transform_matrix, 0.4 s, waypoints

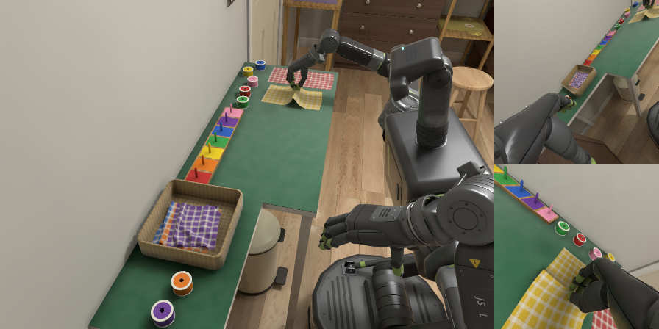R 371 -598 869, 0 0 -100, 98 -18 0, 0, tips 17 38 124, 21 52 124, 5 51 123, -12 63 122, -28 65 109. L 285 334 1084, 0 0 -100, -86 52 0, 96, tips 15 12 123, 21 -106 124, 4 -106 125, -13 -107 122, -28 -104 102. Base. Camera 446 702 1598, 7 -74 -67, -100 -9 -1
right matrix: 0.178 0.984 0.000 0.371 0.984 -0.178 0.002 -0.598 0.001 -0.001 -1.000 0.869; gripper: 0.000; thumb: 0.017 0.038 0.124; index: 0.021 0.052 0.124; middle: 0.005 0.051 0.123; ring: -0.012 0.063 0.122; little: -0.028 0.065 0.109
left matrix: -0.516 -0.857 -0.001 0.285 -0.857 0.516 -0.002 0.334 0.002 -0.001 -1.000 1.084; gripper: 0.096; thumb: 0.015 0.012 0.123; index: 0.021 -0.106 0.124; middle: 0.004 -0.106 0.125; ring: -0.013 -0.107 0.122; little: -0.028 -0.104 0.102
base: 0.000 0.000 0.000

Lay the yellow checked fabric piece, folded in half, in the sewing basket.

right matrix: 0.150 0.989 0.000 0.378 0.989 -0.150 0.003 -0.579 0.003 -0.001 -1.000 0.978; thumb: 0.018 0.043 0.123; index: 0.021 0.049 0.123; middle: 0.005 0.050 0.122; little: -0.027 0.064 0.109
left matrix: -0.516 -0.857 -0.002 0.285 -0.857 0.516 -0.004 0.334 0.004 0.000 -1.000 1.084
